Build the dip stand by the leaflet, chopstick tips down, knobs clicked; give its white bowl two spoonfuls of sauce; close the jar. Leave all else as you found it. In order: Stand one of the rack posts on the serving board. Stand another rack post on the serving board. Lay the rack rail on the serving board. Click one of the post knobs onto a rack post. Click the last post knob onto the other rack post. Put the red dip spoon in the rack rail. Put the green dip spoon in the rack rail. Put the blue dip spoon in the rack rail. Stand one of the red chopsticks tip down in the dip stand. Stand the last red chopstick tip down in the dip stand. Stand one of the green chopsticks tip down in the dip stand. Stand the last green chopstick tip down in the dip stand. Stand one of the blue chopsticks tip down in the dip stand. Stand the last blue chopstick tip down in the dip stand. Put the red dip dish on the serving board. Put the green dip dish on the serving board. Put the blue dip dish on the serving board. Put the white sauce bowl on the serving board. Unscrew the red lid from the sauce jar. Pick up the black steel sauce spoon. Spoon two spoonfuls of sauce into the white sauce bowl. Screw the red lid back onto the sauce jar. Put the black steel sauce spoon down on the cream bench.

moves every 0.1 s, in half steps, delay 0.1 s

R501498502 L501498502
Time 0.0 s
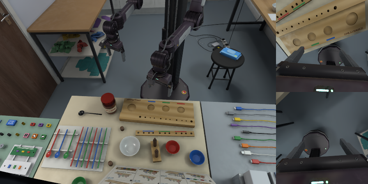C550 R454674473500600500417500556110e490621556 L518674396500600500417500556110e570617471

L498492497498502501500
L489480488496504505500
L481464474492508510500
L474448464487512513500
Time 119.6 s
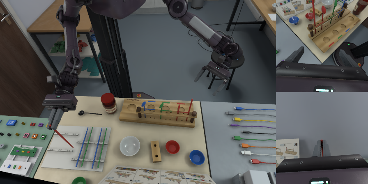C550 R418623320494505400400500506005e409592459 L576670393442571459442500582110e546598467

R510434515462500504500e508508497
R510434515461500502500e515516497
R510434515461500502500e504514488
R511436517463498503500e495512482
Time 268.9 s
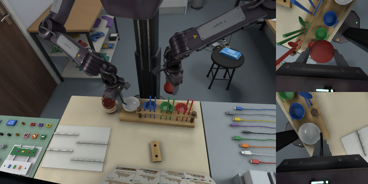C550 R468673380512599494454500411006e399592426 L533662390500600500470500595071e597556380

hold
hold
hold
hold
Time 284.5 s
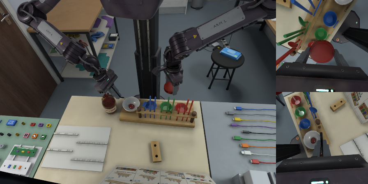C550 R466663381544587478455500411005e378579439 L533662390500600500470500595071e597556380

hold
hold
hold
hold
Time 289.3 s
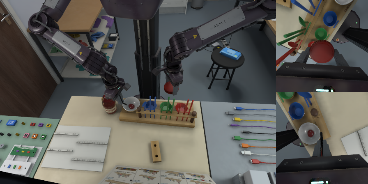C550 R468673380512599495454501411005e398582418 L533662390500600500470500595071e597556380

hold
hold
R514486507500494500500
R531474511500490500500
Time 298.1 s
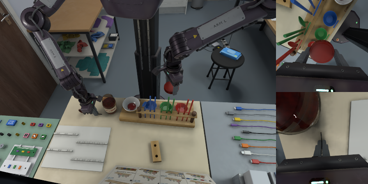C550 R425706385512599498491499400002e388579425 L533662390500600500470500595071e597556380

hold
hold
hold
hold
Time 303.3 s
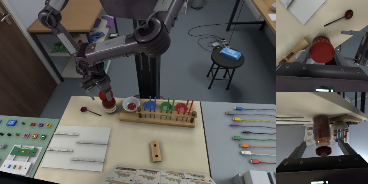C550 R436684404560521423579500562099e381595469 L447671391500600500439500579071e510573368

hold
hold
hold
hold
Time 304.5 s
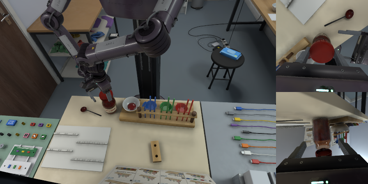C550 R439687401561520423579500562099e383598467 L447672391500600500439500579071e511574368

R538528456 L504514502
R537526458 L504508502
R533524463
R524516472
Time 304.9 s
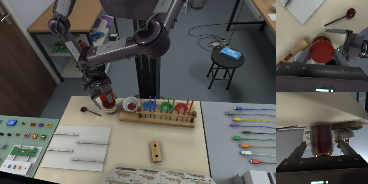C550 R446693392561521423579500562099e391604463 L447675391500600500439500579071e510575369

R517508482 L501498502
R509504492
R506500498
hold
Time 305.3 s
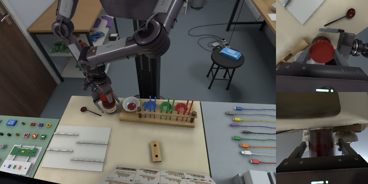C550 R449695388560521423579500562099e396607461 L447675391500600500439500579071e510575369

R501498502500500500463
hold
hold
hold
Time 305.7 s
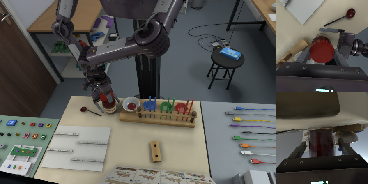C550 R449695388560521423579500562099e396607461 L447675391500600500439500579071e510575369

hold
hold
hold
hold
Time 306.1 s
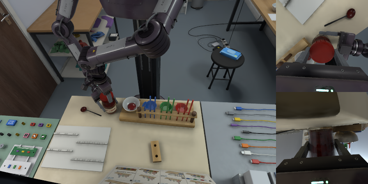C550 R449695388560521423579500562075e396607461 L447675391500600500439500579071e510575369

hold
hold
L503506501
L503514498
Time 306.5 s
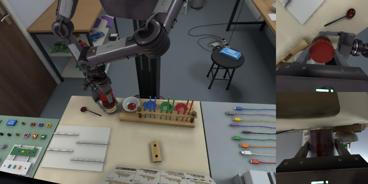C550 R449695388560521423579500562075e396607461 L447675391500600500439500579071e510575369

L504518499503500501500
L504518502503504501500
L504510502500522500500
L502504503500546500500
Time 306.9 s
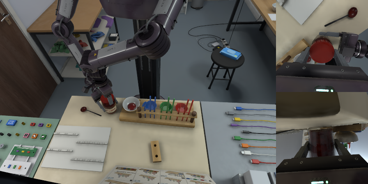C550 R449695388560521423579500562075e396607461 L447679391500600500441500581071e511577370

L502502503500574500500e482472498
L504502502500598500500
L503502501501606502500
L503502501501608502500
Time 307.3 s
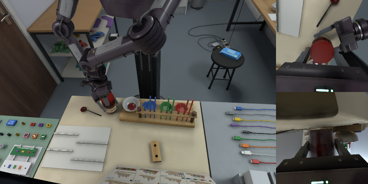C550 R449695388560520423579500562075e396607461 L447679391500600500498500600071e507572369

L503502501500608500500e482478502
L503502501500608500500e492494503
L503502501500608500500e498500501
L503502501500608500500e497498502
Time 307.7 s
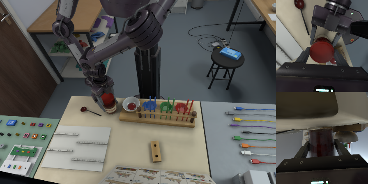C550 R449695388560521423579499562075e396607461 L447679391500600500571500570071e504567369

L503502501500608500500e497500502
L503502501500608500500e497502502
L503502501500608500500e501504502
L503502501500608500500e499504503
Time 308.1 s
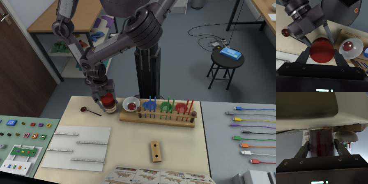C550 R449695388560520423579500562075e396607461 L447679391500600500600500497071e504567369

L503502501500608500500e497500502
L503502501500608500500e498502501
L503502501500608500500e498502501
L503502501500608500500e497500502
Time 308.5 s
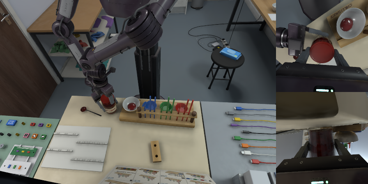C550 R449695388560520423579500562075e396607461 L447679391500600500566500425071e504567369

L503502501500608500500e499502503
L503500501500608500500e501504502
L503500501500606500500e503504501
L501500502501606502500e498500501
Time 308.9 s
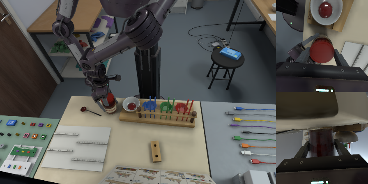C550 R449695388560520423579500562075e396607461 L447680391500600500490500400071e504567370

L501500502501606502500e498500501
L501500502500604500500e501506502
L501500502501586502500
L504500502501566502500
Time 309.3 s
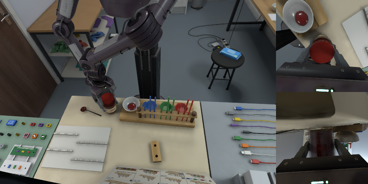C550 R449695388558521421580500559075e396607461 L447680391500600500425500434071e504568370

L502500503501540502500
L502500503500520500500
hold
hold
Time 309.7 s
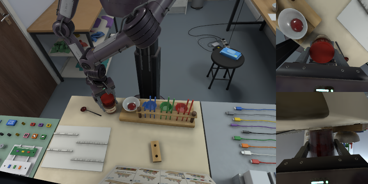C550 R449695388558521421581499559074e396608461 L447680391500600500414500450071e502566370

R504498502498492501526 L504500502501510502519
hold
hold
R504498502
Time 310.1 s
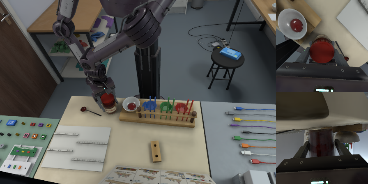C550 R449695388558520421581500559086e396608461 L447680391500600500413500451076e503566370

hold
hold
L503498501500500500500
hold
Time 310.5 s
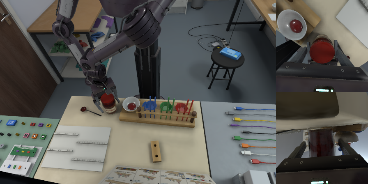C550 R449695388560520423579500561100e396607461 L447680391500600501412500453090e503565370

hold
R493490514 L501478502
R480482528 L503454501
R472476540 L506440494
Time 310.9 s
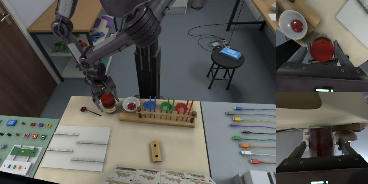C550 R447693390560521423579500561100e395607461 L447677391500600501412500453090e503564369

R468472545 L511436483
R466470547 L520436461
R469468544 L529444442
R478456532 L527458446
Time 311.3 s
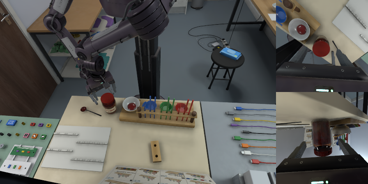C550 R440688400560521423579500561100e386600466 L449663385500600500412500453090e508555364

R489444519 L520472465
R496448508 L511486483
R501462504
R502478503
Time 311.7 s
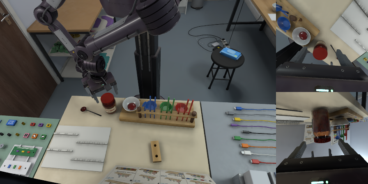C550 R437677404560521423579500561100e378591469 L453658378500600501412500453090e514550361

hold
hold
hold
hold
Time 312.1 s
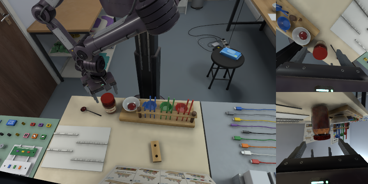C550 R437676404560520423579500561100e376589470 L453658378500600501412500453090e514550361

hold
hold
hold
hold
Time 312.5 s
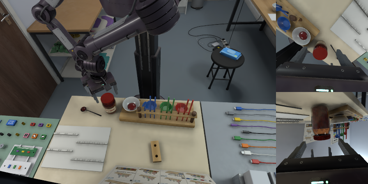C550 R437676404560520423579500561100e376589470 L453658378500600501412500453090e514550361

hold
hold
hold
hold
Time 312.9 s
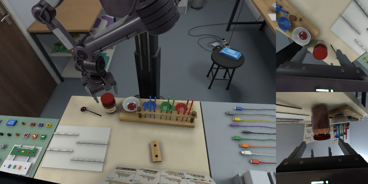C550 R437676404560520423579500561100e376589470 L453658378500600501412500453090e514550361

hold
hold
hold
hold
